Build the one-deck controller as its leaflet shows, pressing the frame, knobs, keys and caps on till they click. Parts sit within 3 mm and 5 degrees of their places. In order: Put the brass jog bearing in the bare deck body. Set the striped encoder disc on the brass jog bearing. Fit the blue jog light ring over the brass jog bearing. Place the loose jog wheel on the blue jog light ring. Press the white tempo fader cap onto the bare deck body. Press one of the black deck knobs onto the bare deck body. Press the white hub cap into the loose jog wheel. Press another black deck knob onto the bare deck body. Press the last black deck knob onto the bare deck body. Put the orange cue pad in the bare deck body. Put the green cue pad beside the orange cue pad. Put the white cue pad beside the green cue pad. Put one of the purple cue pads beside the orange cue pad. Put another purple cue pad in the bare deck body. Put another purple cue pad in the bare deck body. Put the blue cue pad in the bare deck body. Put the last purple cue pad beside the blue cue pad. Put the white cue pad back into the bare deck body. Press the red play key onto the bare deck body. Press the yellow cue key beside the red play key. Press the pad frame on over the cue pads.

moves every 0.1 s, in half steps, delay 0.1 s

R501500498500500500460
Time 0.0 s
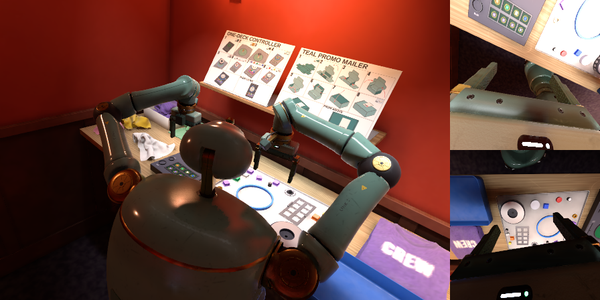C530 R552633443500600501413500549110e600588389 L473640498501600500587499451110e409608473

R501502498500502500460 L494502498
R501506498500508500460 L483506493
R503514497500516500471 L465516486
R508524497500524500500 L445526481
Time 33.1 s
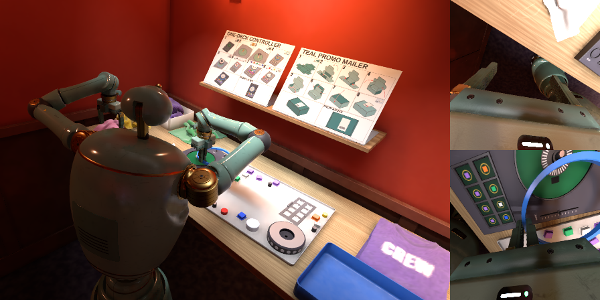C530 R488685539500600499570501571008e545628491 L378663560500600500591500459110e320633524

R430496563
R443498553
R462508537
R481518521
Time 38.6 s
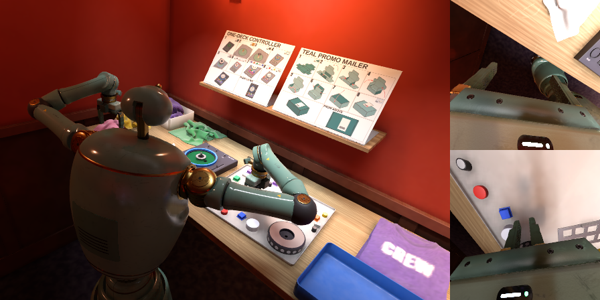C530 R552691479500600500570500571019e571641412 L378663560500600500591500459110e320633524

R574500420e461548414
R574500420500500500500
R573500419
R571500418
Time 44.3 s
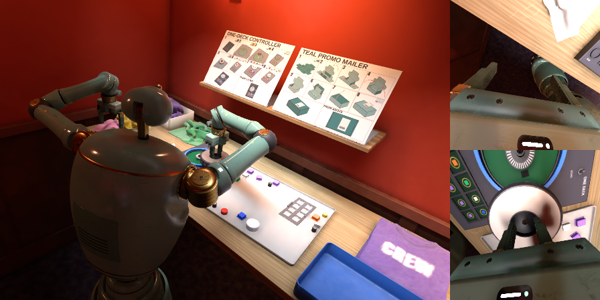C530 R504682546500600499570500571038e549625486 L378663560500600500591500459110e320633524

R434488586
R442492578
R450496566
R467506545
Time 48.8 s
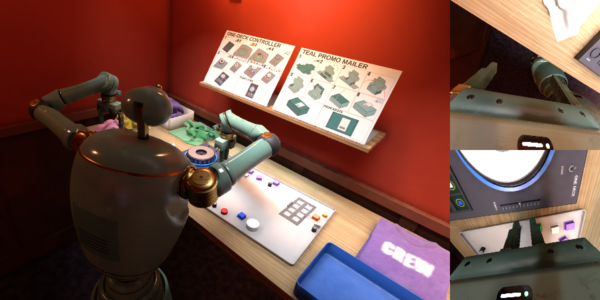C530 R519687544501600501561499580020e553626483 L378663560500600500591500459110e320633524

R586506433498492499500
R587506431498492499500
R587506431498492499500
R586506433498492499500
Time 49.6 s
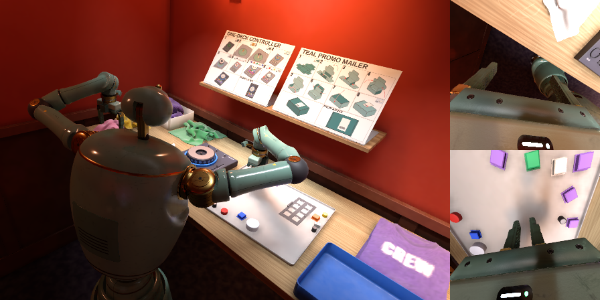C530 R555690516501600501551499586020e571629448 L378663560500600500591500459110e320633524

R588506434498494499500
R588506434498494499500
R586506433498494499500
R586506433498492499500
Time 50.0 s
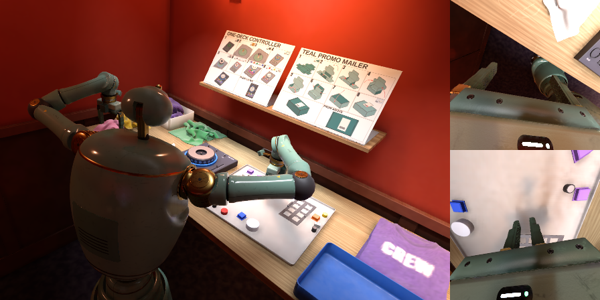C530 R573691502500600501547499588020e573633431 L378663560500600500591500459110e320633524

R588506434498492499500
R588508434500494500500
R588508434501496498500
R588506434499496497500
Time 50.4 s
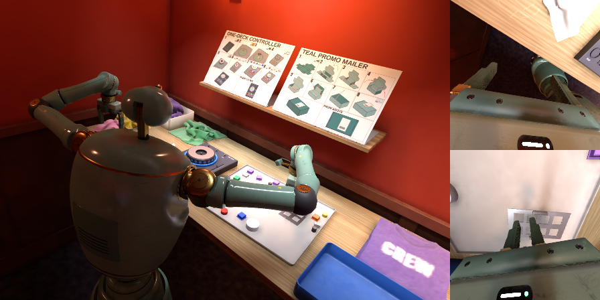C530 R591692488500600501542499591020e573638419 L378663560500600500591500459110e320633524

R588506434498494499500
R586506435498494499500
R577506440
R567508451499498497500
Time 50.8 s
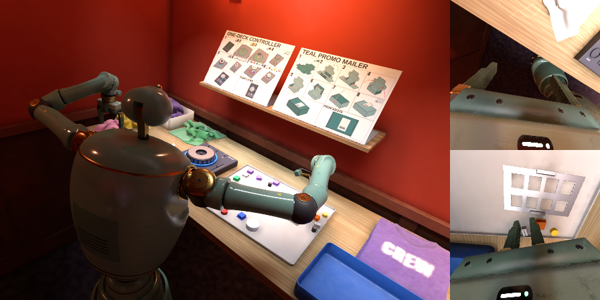C530 R609694475500600500539500592020e572641413 L378663560500600500591500459110e320633524

R545514466
R524520482
R509520493
R503518497
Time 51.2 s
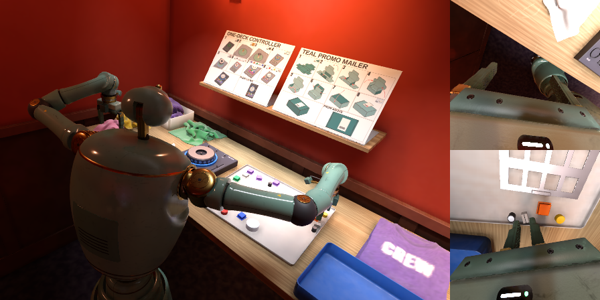C530 R617697469500600500538500593020e572642412 L378663560500600500591500459110e320633524

hold
hold
hold
R501506498
R503516497
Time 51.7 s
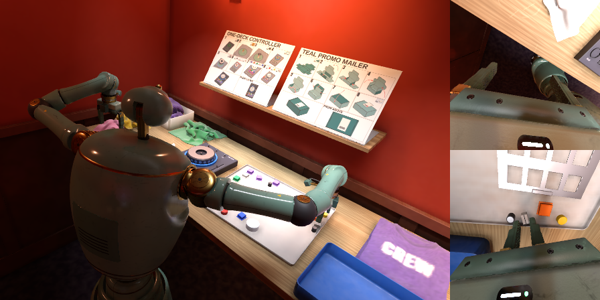C530 R618699469501600500538500593020e572643412 L378663560500600500591500459110e320633524

R503526497
R501530498
R500526500
R500520500
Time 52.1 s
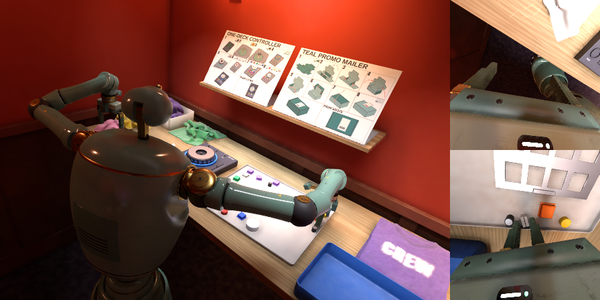C530 R618704468501600500538500593020e572643412 L378663560500600500591500459110e320633524

R500514500
R500510500
hold
hold
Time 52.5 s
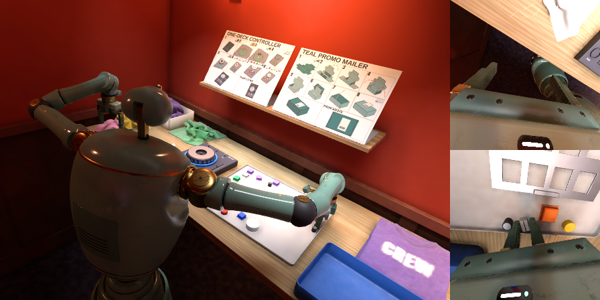C530 R618708468501600500538500593020e572644413 L378663560500600500591500459110e320633524

hold
R498498499500500500480
hold
hold
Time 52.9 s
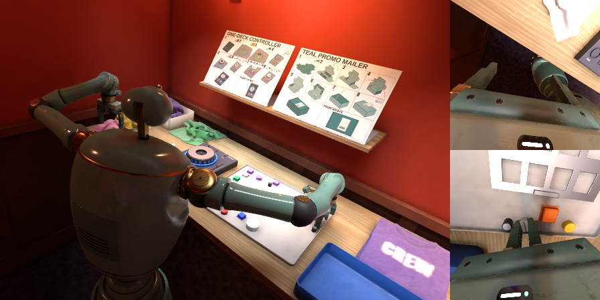C530 R618708468501600500538500593014e572644413 L378663560500600500591500459110e320633524

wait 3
R501494498
R497486501
R486470509500502500500
R468460522500506500500
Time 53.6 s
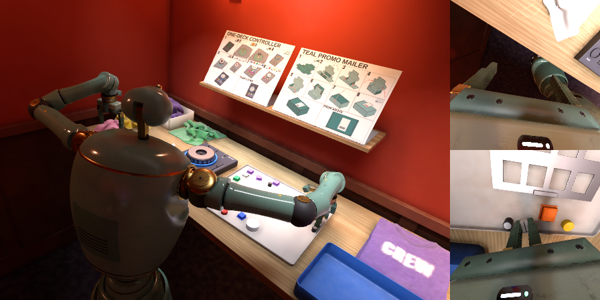C530 R618706469501600500538500592013e572644413 L378663560500600500591500459110e320633524

R441464541500508500500
R419476559499510502500
R410484566499510502500
R409488568501510503500
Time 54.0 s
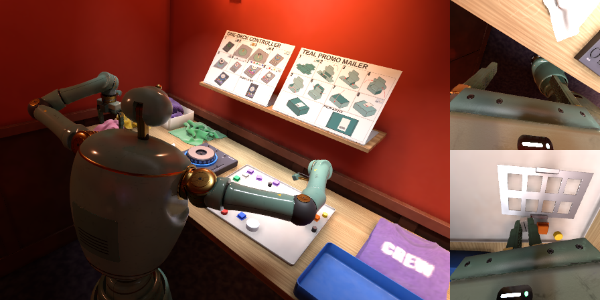C530 R605699478501600500544500590013e572643413 L378663560500600500591500459110e320633524

R407488567502510501500e508482533
R407490567502510501500e506478539
R407490567501510503500
R407490567499510502500
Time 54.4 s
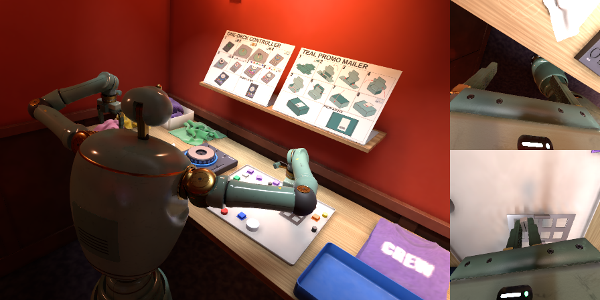C530 R585697493501600500550499586013e573639420 L378663560500600500591500459110e320633524

R407488567499508502500
R407490567502508501500
R409490568502508501500
R409490568502508501500
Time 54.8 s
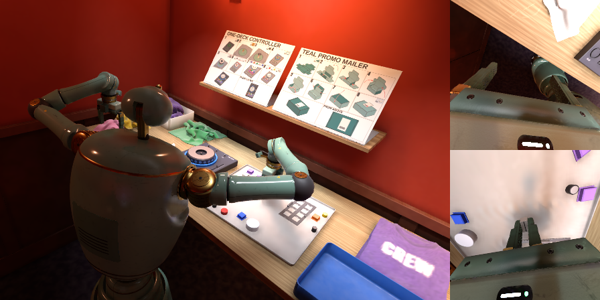C530 R566695507501600500556499583013e574635433 L378663560500600500591500459110e320633524

R408488569501508503500
R407488567501508503500
R407490567502508501500e474482589
R409490568502508501500
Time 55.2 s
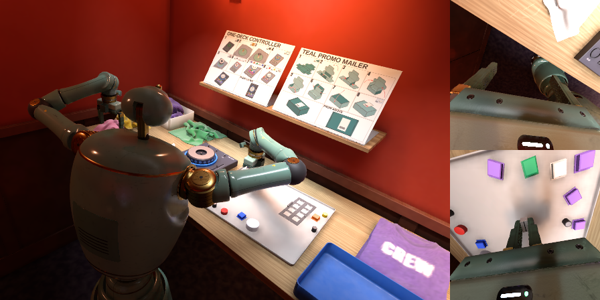C530 R547693522500600500561500579013e571633451 L378663560500600500591500459110e320633524

R411488568500508500500
R409490568502508501500
R408490569502506501500
R409490568502506501500
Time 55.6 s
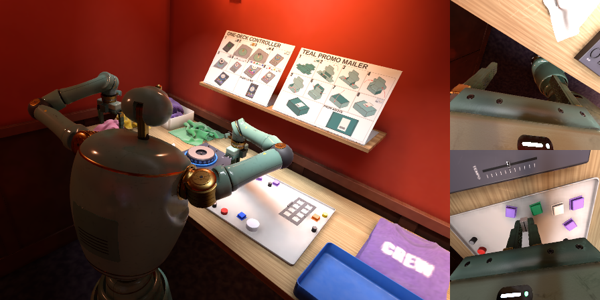C530 R528691536501600500565499576013e563630470 L378663560500600500591500459110e320633524

R418490562
R430494552502504501500
R452506535
R473516520
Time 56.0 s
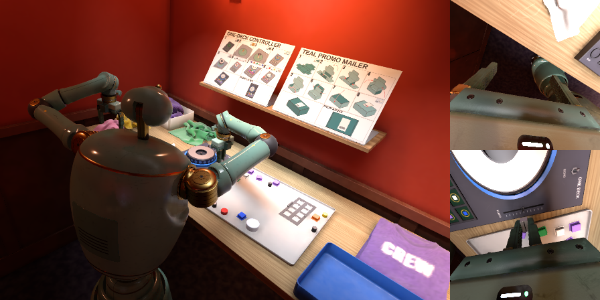C530 R511689548500600501568499573013e551629485 L378663560500600500591500459110e320633524

R491518507
R499514502
R501510498
hold
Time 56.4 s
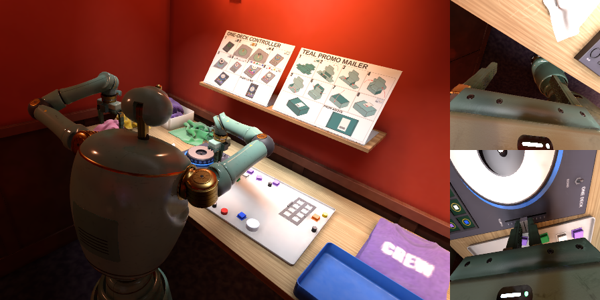C530 R509693550500600501568499573013e549631488 L378663560500600500591500459110e320633524

hold
R500500500
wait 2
R501506498
R501512498
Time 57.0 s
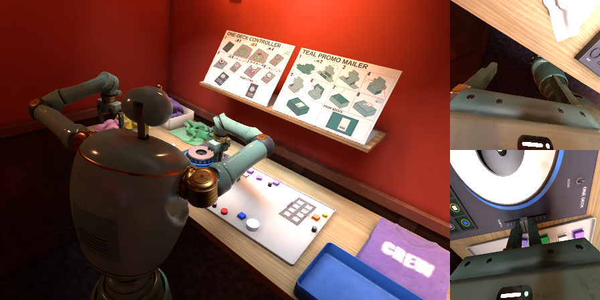C530 R509693550500600501568499573013e549632488 L378663560500600500591500459110e320633524

R500516500
R498516499
R498514499
R501510498
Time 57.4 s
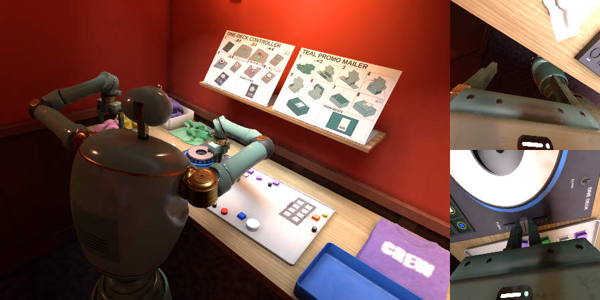C530 R509697550500600501568499574013e549633489 L378663560500600500591500459110e320633524

R501508498
R500510500
R500512500
R500514500
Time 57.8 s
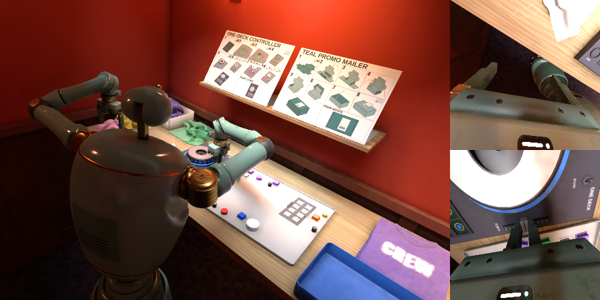C530 R509698550500600501568499573013e549634489 L378663559500600500591500459110e320633524

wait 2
R500504500
R500498500
R500496500
hold
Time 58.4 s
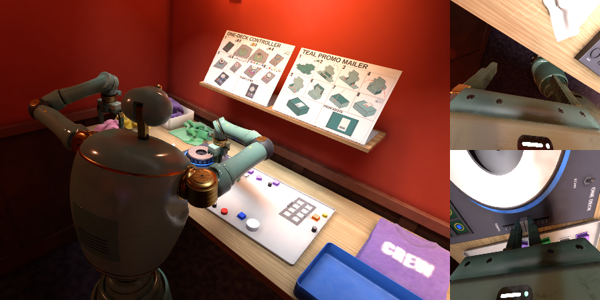C530 R509698550500600501568499573013e549635489 L378663560500600500591500459110e320633524

hold
R500496500500500500514
R500496500500500500509
hold
hold
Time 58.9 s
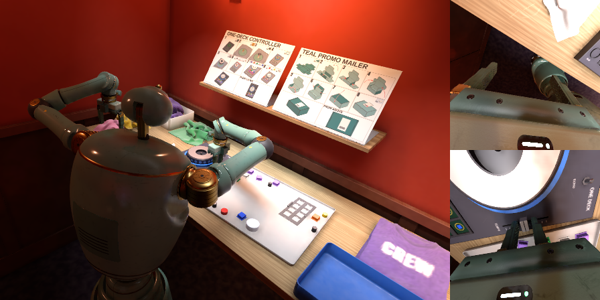C530 R509698550500600501568499573027e549634489 L378663560500600500591500459110e320633524

hold
hold
R502488494500500500512
R508474486
R523466462
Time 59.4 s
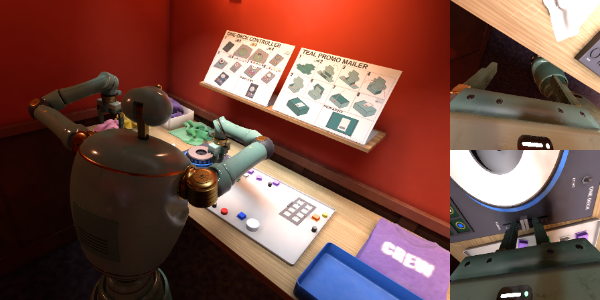C530 R510696549500600501568499573034e549634489 L378663560500600500591500459110e320633524

R538468435
R551478415
R557490404
R560496401
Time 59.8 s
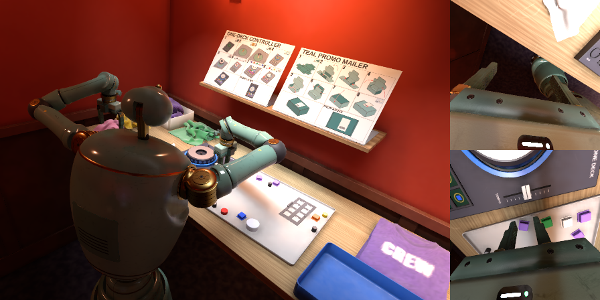C530 R518691535500600502568499573034e558630478 L378663560500600500591500459110e320633524

R560498401
R560496401
R559496399
R559496399
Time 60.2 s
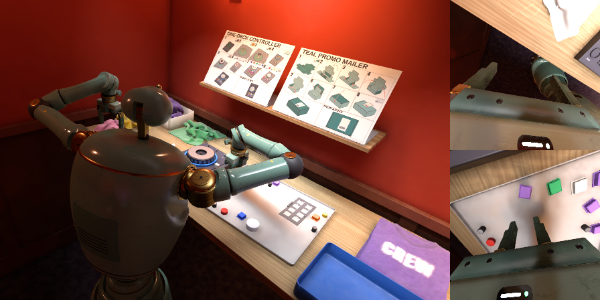C530 R531690515500600502568499573034e569631456 L378663560500600500591500459110e320633524

R560498401
R560498401
R560498401
R558496400
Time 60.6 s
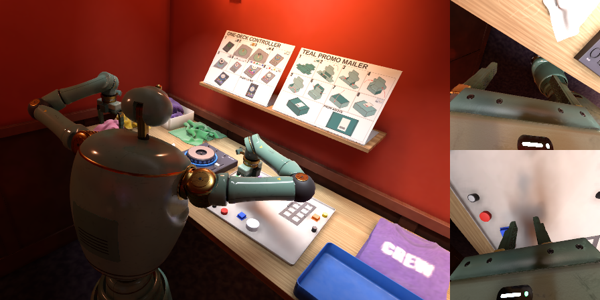C530 R544690494500600502568499573034e573635430 L378663560500600500591500459110e320633524

R558496402
R559498403
R559498405
R551498415
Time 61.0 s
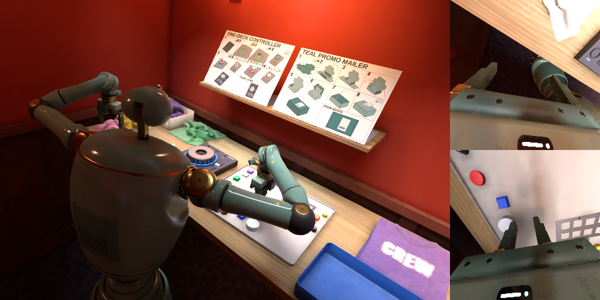C530 R556689474500600502568499573034e569645405 L378663560500600500591500459110e320633524

R540498430
R530498452e475526465
R521498469e485516477
R510500485
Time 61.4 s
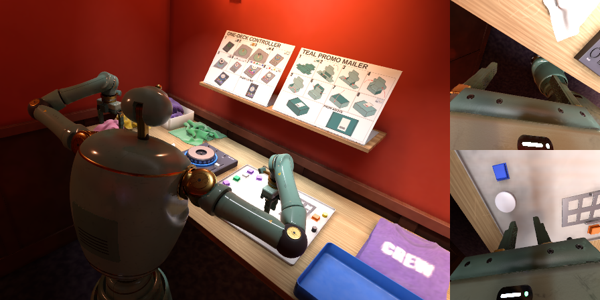C530 R564688461500600501568499573034e562653391 L378663559500600500591500459110e320633524

hold
hold
hold
hold
hold
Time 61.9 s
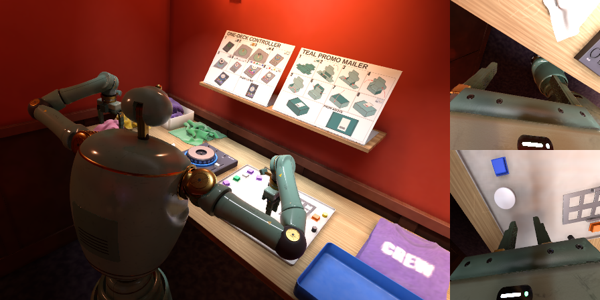C530 R565689460501600500568499573034e561653390 L378663560500600500591500459110e320633524

B500506500
B501515500
B502526499
B502536499
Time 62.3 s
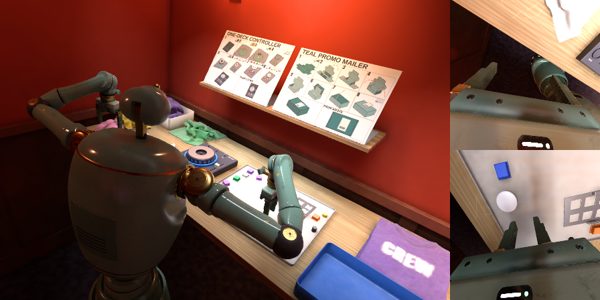C530 R561689461500600500568499573034e559653391 L375663561500600500591500459110e318633525

B502544499
B503551499
B503556498
B503559498
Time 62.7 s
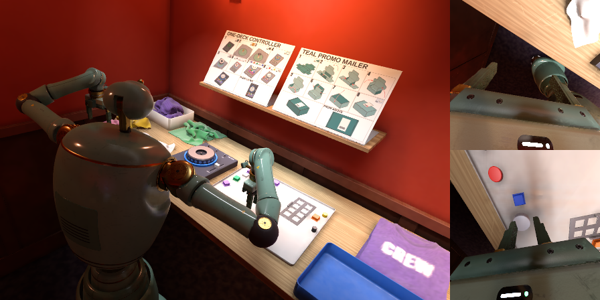C530 R544689470500600500568499573034e543653399 L358663571500600500591500459110e302633534

B503560498
B503559499
B503555499
B503549499
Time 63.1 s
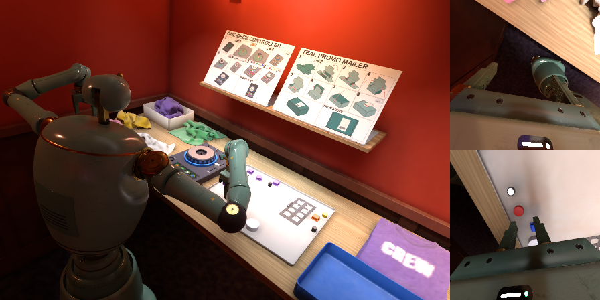C530 R522688481501600500569499573034e520653410 L336663583500600500591500458110e281633546

B503541499
B502532499
R503500499500498500500 B501521499
B500510500
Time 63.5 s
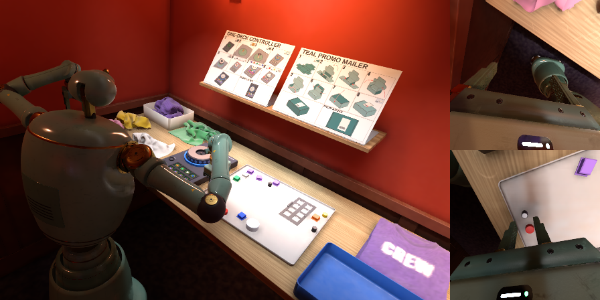C530 R508688489501600500569499572034e505653418 L322663591500600500591500458110e266633555

hold
hold
hold
hold
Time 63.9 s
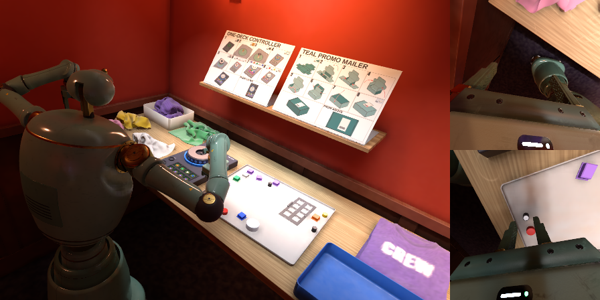C530 R507689489501600500568499573034e502653419 L321663591500600500591500458110e263633556

R501506496
R507516492
R511526487
R515532484500502500500
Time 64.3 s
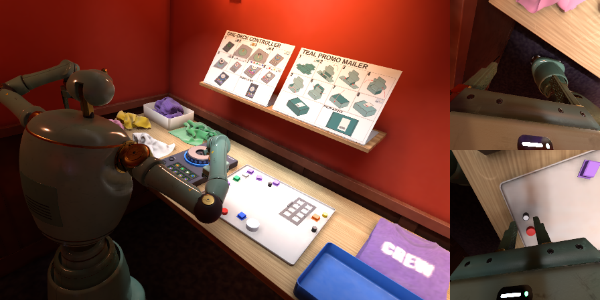C530 R508691488501600500568499573034e502654418 L321663591500600500591500458110e263633556

R514530486
R511524489
R504518495
R501514498
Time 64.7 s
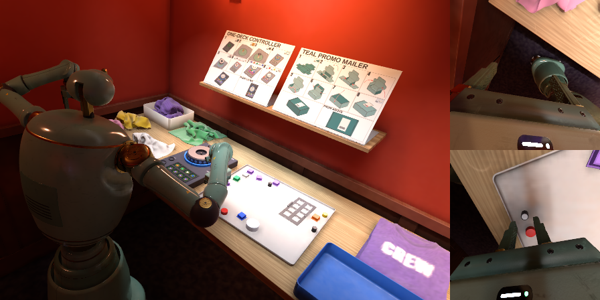C530 R511697485501600500569500572034e499655415 L321663591500600500591500458110e263633556

R498508499
hold
hold
hold
R500506500
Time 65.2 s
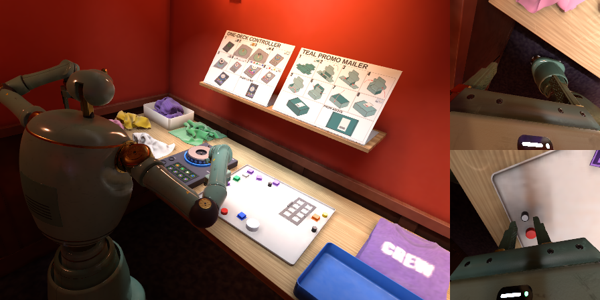C530 R510698485501600500569500572034e499656415 L321663591500600500591500458110e263633556

R500516500501502498500
R500526500e496510499
R498532499e496516500
R498530499e496510499
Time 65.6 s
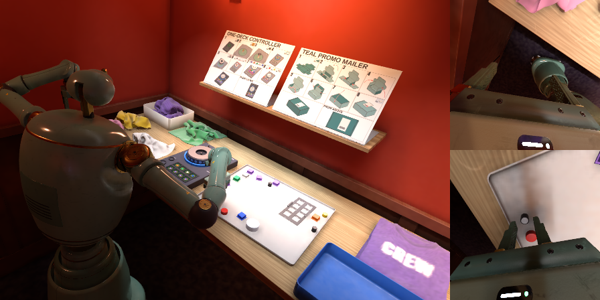C530 R510703486501600500570499572034e499656414 L321663591500600500591500458110e263633556

R500522500
R501514498
R500508500
R500504500
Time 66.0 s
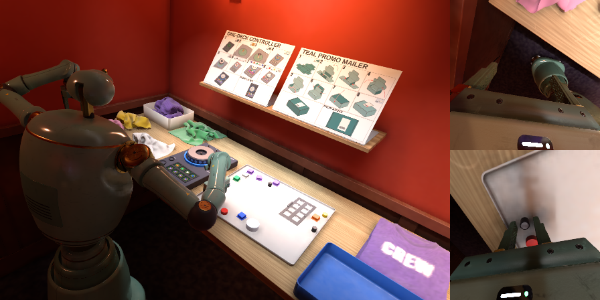C530 R510707485502600500570499572034e498658414 L321663591500600500591500458110e263633556

hold
hold
R498500499500500500466
hold
hold
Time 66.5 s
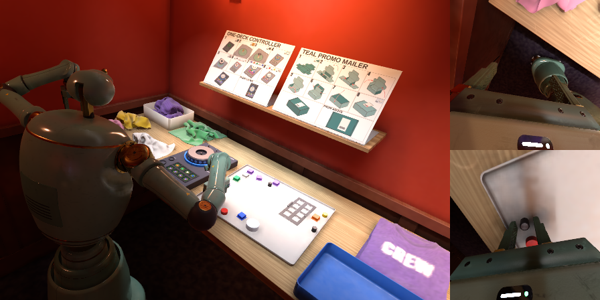C530 R510707486502600500570499572023e498658414 L321663591500600500591500458110e263633556

hold
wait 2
R501492498
R499484502
R499472514
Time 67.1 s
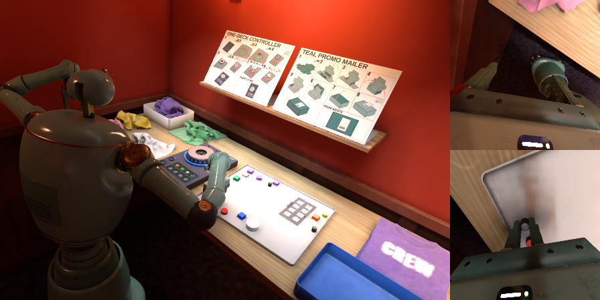C530 R510707485502600500570499572018e498658414 L321663591500600500591500458110e263633556

R500462534
R499462564
R498468592
R498474604
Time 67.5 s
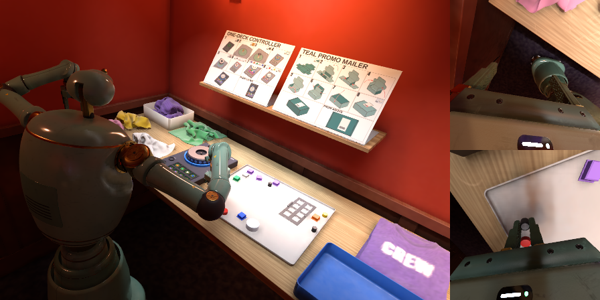C530 R510699496502600500570499572018e504653421 L321663591500600500591500458110e263633556

R497474606
R498474604502500501500e535440604
R498472604e523442606
R497472606e513446604
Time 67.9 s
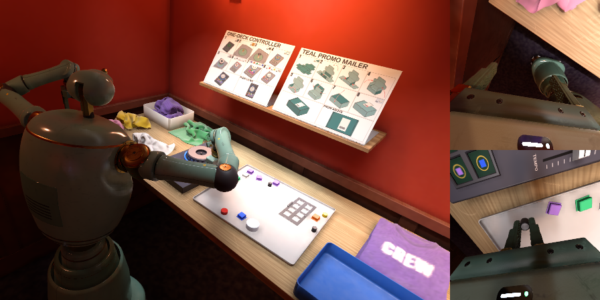C530 R510694518501600499570500572018e513641443 L321663591500600500591500458110e263633556

R497474606e503456607
R499474607e496462604
R497474606
R497474606
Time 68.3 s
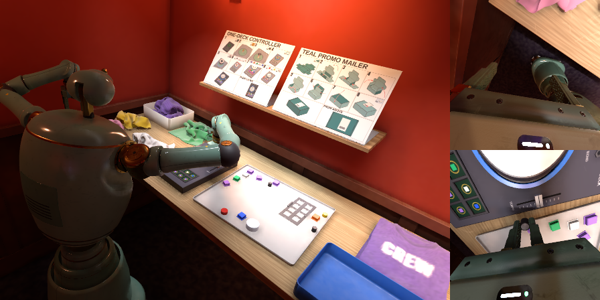C530 R509688540501600499570500572018e515631466 L321663591500600500591500458110e263633556

R499478607
R498488609
R498496609
R500502610
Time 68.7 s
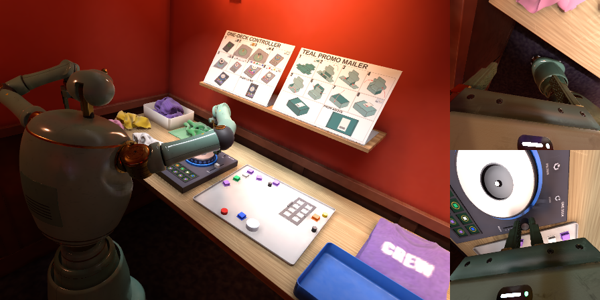C530 R508685563500600499569500572018e509627488 L321663591500600500591500458110e263633556

R499506607
R500514594
R502520578
R502526550
